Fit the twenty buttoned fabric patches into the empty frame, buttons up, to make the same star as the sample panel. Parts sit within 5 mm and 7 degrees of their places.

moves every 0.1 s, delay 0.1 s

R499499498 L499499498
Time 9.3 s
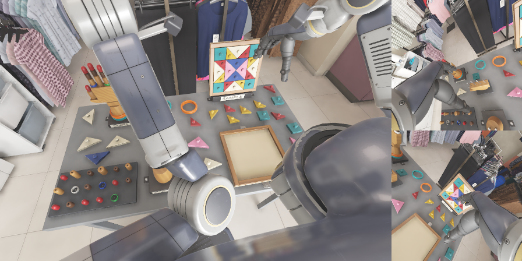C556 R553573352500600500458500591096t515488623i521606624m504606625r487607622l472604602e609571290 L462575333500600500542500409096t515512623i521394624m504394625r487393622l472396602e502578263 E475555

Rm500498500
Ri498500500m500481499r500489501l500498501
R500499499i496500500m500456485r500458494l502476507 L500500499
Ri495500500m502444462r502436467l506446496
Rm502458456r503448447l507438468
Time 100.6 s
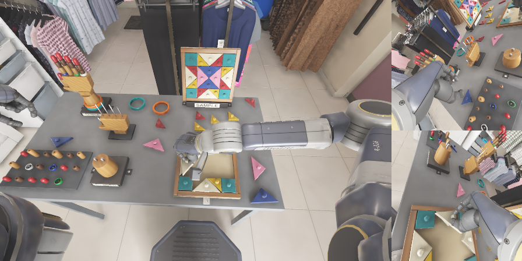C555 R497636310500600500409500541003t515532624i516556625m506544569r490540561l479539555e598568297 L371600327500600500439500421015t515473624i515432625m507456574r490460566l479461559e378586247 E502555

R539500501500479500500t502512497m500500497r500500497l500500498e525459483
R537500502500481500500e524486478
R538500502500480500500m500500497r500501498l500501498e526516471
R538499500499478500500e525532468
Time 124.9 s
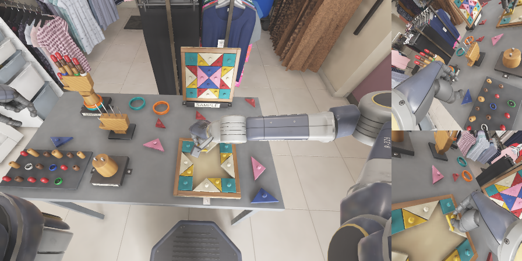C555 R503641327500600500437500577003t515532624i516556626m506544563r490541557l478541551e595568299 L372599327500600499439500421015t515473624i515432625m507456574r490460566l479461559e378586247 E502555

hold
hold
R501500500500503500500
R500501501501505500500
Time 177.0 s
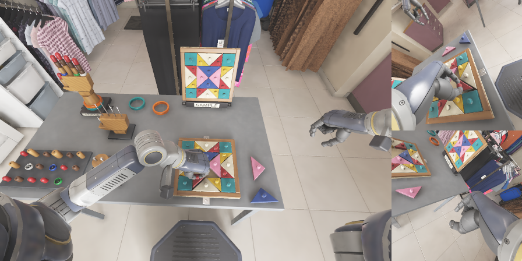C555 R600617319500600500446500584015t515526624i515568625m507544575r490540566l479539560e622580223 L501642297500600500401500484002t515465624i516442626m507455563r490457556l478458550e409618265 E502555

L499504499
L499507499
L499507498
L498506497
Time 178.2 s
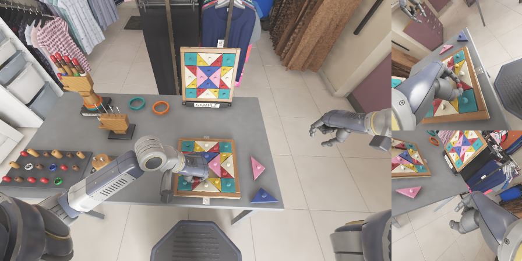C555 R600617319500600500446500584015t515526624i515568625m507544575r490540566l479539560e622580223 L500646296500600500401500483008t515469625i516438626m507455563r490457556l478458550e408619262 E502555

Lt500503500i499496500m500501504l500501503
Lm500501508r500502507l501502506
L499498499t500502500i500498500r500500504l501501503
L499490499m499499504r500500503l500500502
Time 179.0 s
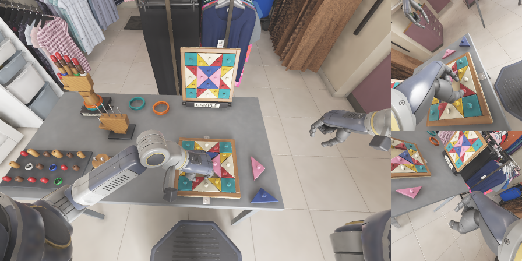C555 R600617319500600500446500584015t515526624i515568625m507544575r490540566l479539560e623580223 L507637294500600500401500484015t514474625i515432626m506457573r490459564l478461558e415619271 E502555

L549495489500502500500e539496538
L553498488500503500500r500501501e542492536
L553499488500503499500e544491531
L553500487500503499500e546490527
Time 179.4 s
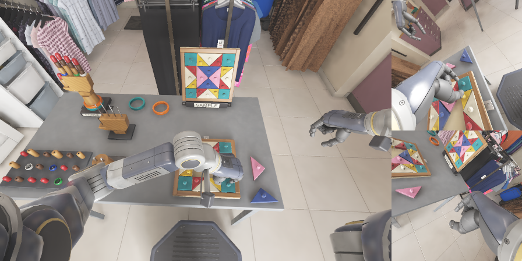C555 R600617319500600500446500584015t515526624i515568625m507544575r490540566l479539560e622581223 L530636289499600499401499488015t514474625i515432626m506457574r490460566l478460559e433616287 E502555

L553501488501503499500e547488523
L552504488501503499500e546487516
L548508489e542489509
L534513492500502499500
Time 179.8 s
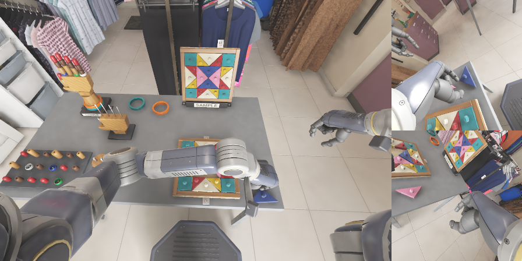C555 R600617319500600500446500584015t515526624i515568625m507544575r490540566l479539560e622580223 L553638284499600500400499492015t514474625i515432626m506457574r490460566l478460559e454611294 E502555

L518515496
L506510498
L500504499
hold
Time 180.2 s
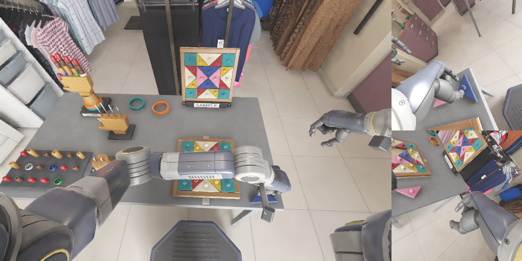C555 R600617319500600500446500584015t515526624i515568625m507544575r490540566l479539560e622580223 L558642283499600499400499494015t514474625i515432626m506457574r490460566l478460559e457611294 E502555

hold
L499505500
L499511500
L499513500
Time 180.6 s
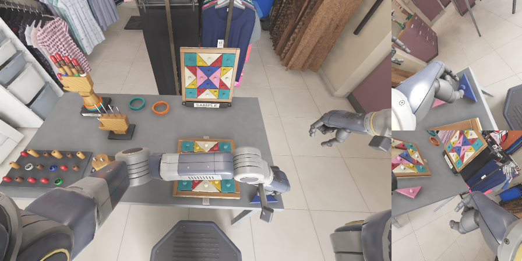C555 R600617319500600500446500584015t515526624i515568625m507544575r490540566l479539560e622580223 L558645283500600500400500494015t514474625i515432626m506457574r490460566l478460559e456612293 E502555

L499511500t500495500i500507500
L499506500t501494500
L499502499i501508500
Lt500495500i501509499
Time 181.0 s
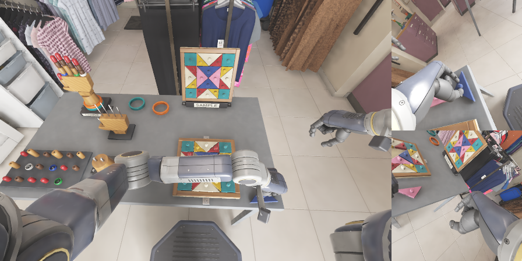C555 R600617319500600500446500584015t515526624i515568625m507544575r490540566l479539560e622580223 L558648284500600500400500494008t515469625i515437626m506457574r490460566l478460559e456613292 E502555

Lt500500499i501509499
Li501508499
Lt500496499i500503499
Lt501491498i501506497m500500499r500500499l501500499
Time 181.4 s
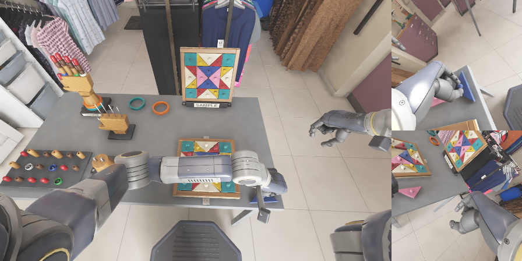C555 R600617319500600500446500584015t515526624i515568625m507544575r490540566l479539560e622580223 L558648284500600500400500494005t515470624i516444626m506457574r490460566l478460559e456613292 E502555

L498501499t502486497i502510496m500500497r500500497l501500497
L498499499t501486496i502512496
L499492499m500500497r500500497
L499483500t501490497i502511496m500500497r500500497l501500498
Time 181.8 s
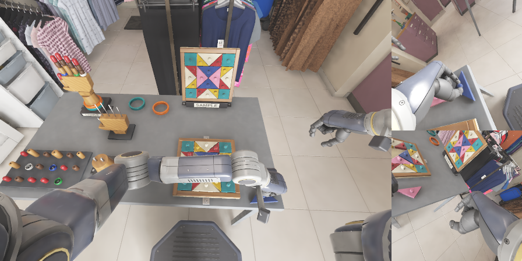C555 R600617319500600500446500584015t515526624i515568625m507544575r490540566l479539560e622580223 L558647284500600500400500494002t515467624i516443626m506457571r490460563l479460557e456613292 E502555

L495476501t501494499i501507498m500500497l500500498
L488473504500501500500t501495499i501506498m500500497r500500497l500500498
L475479510500502500500m500500497r500499498l500499498e481496507
L463488515500502500500e468501502
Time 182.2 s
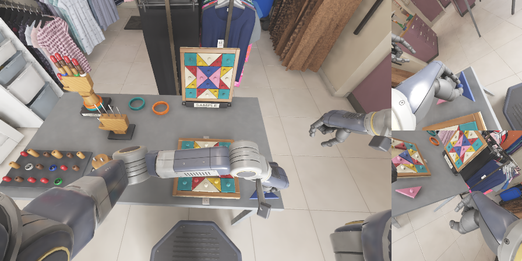C555 R600617319500600500446500584015t515526624i515568625m507544575r490540566l479539560e622580223 L552637286500600500400500495003t515468625i516443626m506456568r490460560l479460554e452610295 E502555

L456495517500502500500t501493498r499498499e461505495
L455498518500503500500t501492498i501507498
L455499518500503500500t501491498i501509497m500499499r499499499l500500499
L455500518500502501500t501490497i501510496m500499498r500499498l500499498
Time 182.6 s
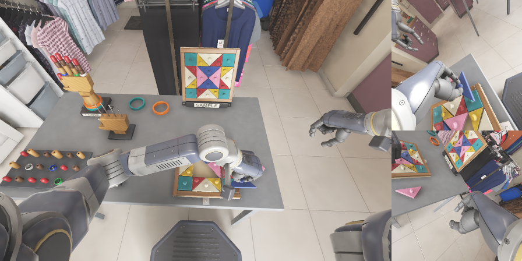C555 R600617319500600500446500584015t515526624i515568625m507544575r490540566l479539560e622581223 L533636294501600500400501499003t515468624i516443626m506456566r490458559l479459553e435614290 E502555

L455500518500502501500t501489497i502511496m500499497
L456501518500503501500t501488496i502512495r500499498
L461505516i502512496e472501484
L468509513500502500500m500500499r500499499l500500499
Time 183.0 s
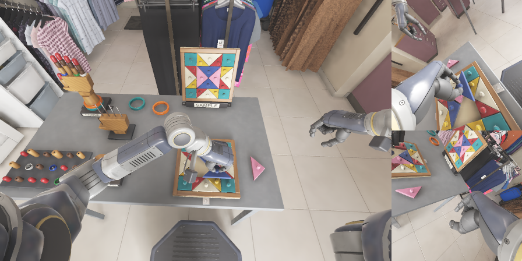C555 R600617319500600500446500584015t515526624i515568625m507544575r490540566l479539560e622581223 L514637303500600500400500502003t515467624i516444625m506455564r490458557l478458552e421615282 E502555

L481513507t502490497i502510497
L493515502t501494499i501507498
L499509500t501495499i501506498m500500501r500501501l501500501
L500502499m500501502r500501502l501501502
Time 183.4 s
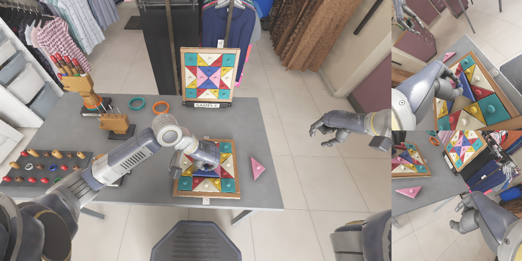C555 R600617319500600500446500584015t515526624i515568625m507544575r490540566l479539560e622581223 L509642305500600500400500503004t515468625i516443626m506455563r490457556l478458551e418617278 E502555

L500500499m500501503
Lr500500502l500501502
hold
L500500500
L501501501500501500500
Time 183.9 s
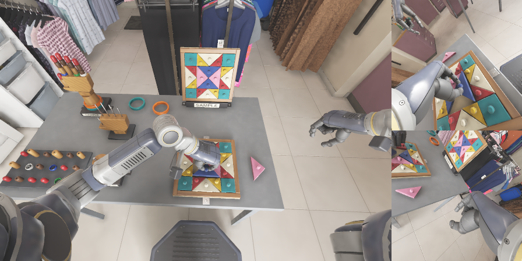C555 R600617319500600500446500584015t515526624i515568625m507544575r490540566l479539560e622581223 L510642305500600500400500503004t515468625i516443626m506456566r490458559l478460554e418617278 E502555

L500504501
L499507499
L499507498
L499506498
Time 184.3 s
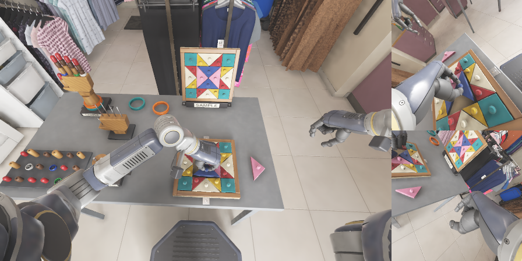C555 R600617319500600500446500584015t515526624i515568625m507544575r490540566l479539560e622581223 L510645305500600500400500504004t515468625i516443626m506456566r490458559l478460554e418618277 E502555

L500503498500499500500
L500501498t501495499i501504499m500500501
Lt500498500i500501500m500500501
L499501499t500501500i500499500m500500499
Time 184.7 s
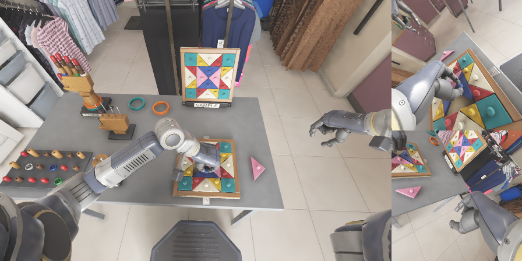C555 R600617319500600500446500584015t515526624i515568625m507544575r490540566l479539560e622581223 L510646304500600500400500503004t515468625i516443626m506456566r490458559l478460554e419618276 E502555

Lt500502500i500498500m500500499
Lt500504500i500497500
Lt500505500i499496500
Li499491500m500500502r500501503l500501502
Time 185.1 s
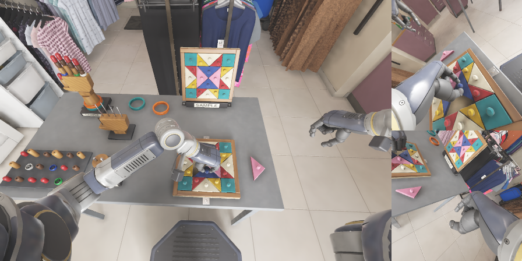C555 R600617319500600500446500584015t515526624i515568625m507544575r490540566l479539560e622581223 L510646305500600500400500503008t515471625i516441626m506456566r490458559l478460554e419619276 E502555

Lt500501499i498491499r500502503l501502503
Lt500499500i499491499m500502505r500502504l501502503
L499498499t500501500i499494499r500501503l501501502
L499491499t500501500i500499500m500501504l500500502
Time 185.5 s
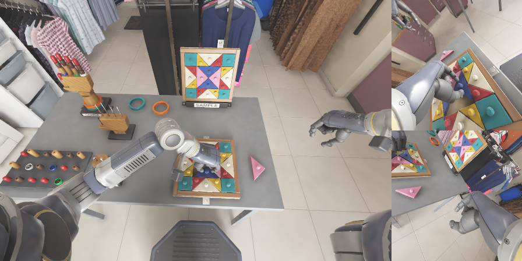C555 R600617319500600500446500584015t515526624i515568625m507544575r490540566l479539560e622581223 L510646304500600500400500503014t515473624i515431625m507457569r490460563l479462557e419618276 E502555

L501484500i500502501r500500502
L509480500500498500500m500500502r500500502
L520480501500496500500m500499502l500499501
L533486503501495500500
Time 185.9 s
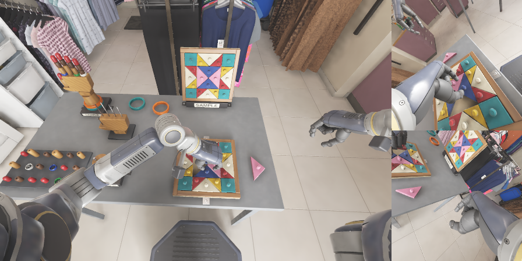C555 R600617319500600500446500584015t515526624i515568625m507544575r490540566l479539560e622581223 L513639305500600500400500501014t515474624i515432626m507458572r490460565l478462558e422616283 E502555

L543493503500495500500e530489529
L547497503500494500500e534488527
L547499504501494499500e536489522
L547500503501494499500
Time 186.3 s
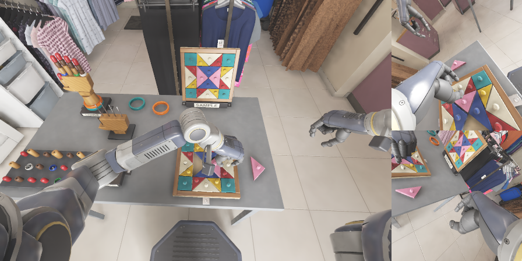C555 R600617319500600500446500584015t515526624i515568625m507544575r490540566l479539560e622581223 L532636306499600499400499493015t515474624i515432626m507457574r490460566l478461559e437610294 E502555

L546501503500493499500
L544505504500494499500
L539509504501495499500
L526513502501496500500
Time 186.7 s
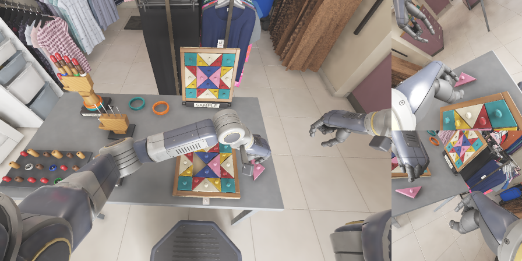C555 R600617319500600500446500584015t515526624i515568625m507544575r490540566l479539560e622580223 L553638308499600499401499484015t515474624i515432626m507457574r490460566l478461559e454606299 E502555

L513513501501497500500
L504509501500498499500
hold
hold
